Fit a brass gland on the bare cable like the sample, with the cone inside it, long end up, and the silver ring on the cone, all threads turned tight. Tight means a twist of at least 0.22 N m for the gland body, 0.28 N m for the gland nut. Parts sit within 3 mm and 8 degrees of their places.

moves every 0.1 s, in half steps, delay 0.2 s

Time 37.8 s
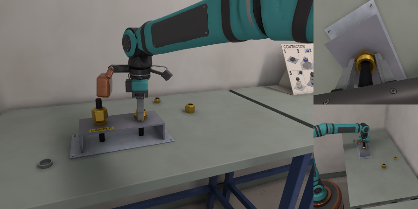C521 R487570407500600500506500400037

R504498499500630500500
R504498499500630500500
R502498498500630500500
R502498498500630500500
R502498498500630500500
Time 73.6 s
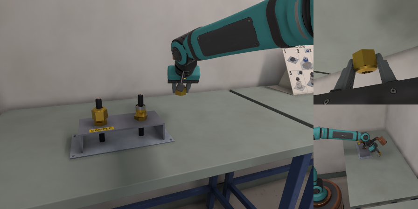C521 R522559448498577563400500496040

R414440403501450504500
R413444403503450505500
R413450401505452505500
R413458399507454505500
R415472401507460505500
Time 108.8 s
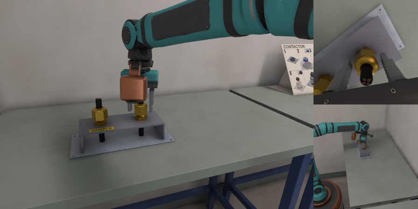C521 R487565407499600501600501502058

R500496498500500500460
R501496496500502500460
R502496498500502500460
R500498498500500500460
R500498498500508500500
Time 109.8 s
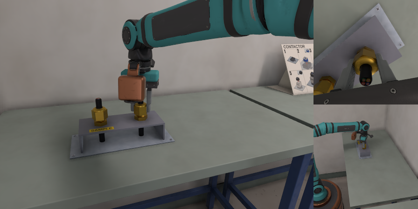C521 R487565407500600500598500480040

R498498498500632502500
R498498498500632502500
R498498498500632502500
R498498498500634502500
R498498498500634502500
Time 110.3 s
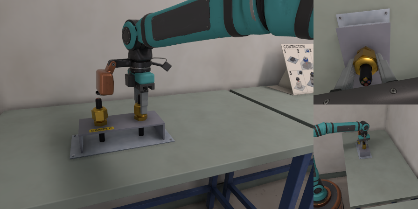C521 R488565407500600500535500406040

R498498498500634502500
R498498500500632502500
R498498500500632502500
R498498500500632502500
R498498500500634502500
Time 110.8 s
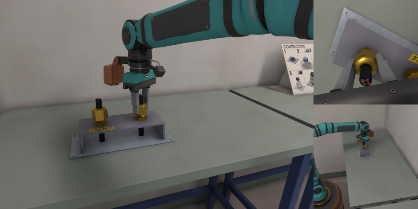C521 R487565407500600500438500421040

R498498500500634502500
R498498500502634502500
R498498500502632502500
R500498500502632502500
R500498500500632502500
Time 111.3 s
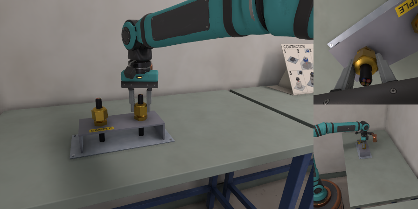C521 R487565407500600500401500512040

R500498500500634502500
R500498500500634502500
R500498500500634502500
R500498500500628502500
R500498500500602500500
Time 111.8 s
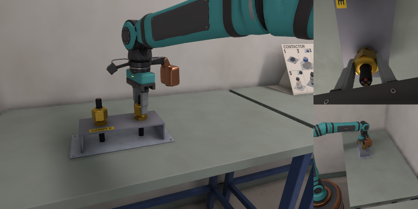C521 R487565407500600500458500591040

R500498498500572500500
R500498498502540502500
hold
hold
R500498498500504500500
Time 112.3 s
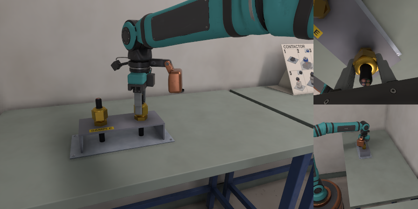C521 R487565407500600500517500599040

hold
hold
R500498498500512500500
R500498498500522500500
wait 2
R500498498500506500500
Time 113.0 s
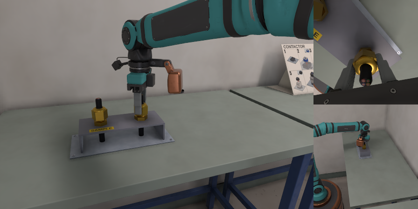C521 R487565407500600500523500597040

hold
hold
R500498498500504500526
hold
hold
hold
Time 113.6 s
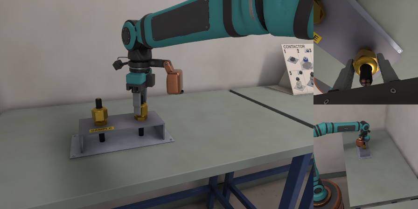C521 R487566407500600500526500597045

R504492499
R504466499
R502436498
R502408498
R502394498
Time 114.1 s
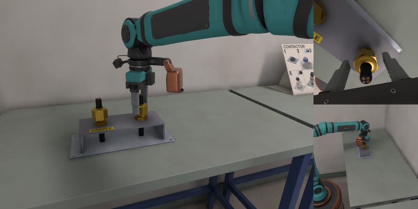C521 R487563407500600500528500596066

R502392498
R502398498
R502414498
R502434498
R502460498
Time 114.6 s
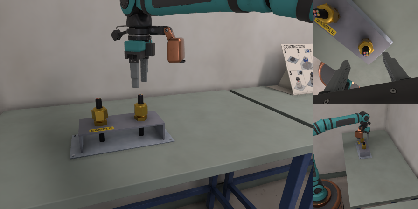C521 R487541407500600500528500596066

hold
hold
hold
hold
hold
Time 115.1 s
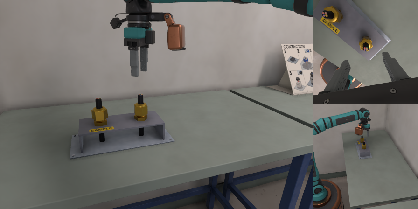C521 R487534407500600500528500596066

hold
hold
hold
hold
hold
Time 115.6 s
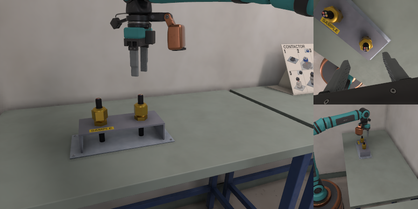C521 R487534407500600500528500596066

done
